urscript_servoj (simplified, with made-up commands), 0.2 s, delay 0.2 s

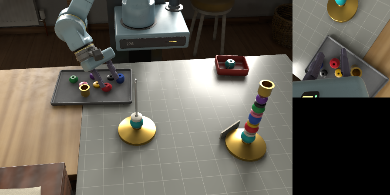R joints 8 41 -28 109 62 64 30, 578 -151 77, 46 41 -79, 67 -74 0, 46. Torso joints 449. Camera 1293 -91 656, -74 8 -67, 10 100 0
servoj([0.1357, 0.7155, -0.4967, 1.9082, 1.0850, 1.1194, 0.5240])
rq_move(93)
set_torso([0.449])

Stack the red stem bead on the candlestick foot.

servoj([0.2385, 0.7100, -0.4704, 1.9616, 0.9954, 1.1771, 0.3595])
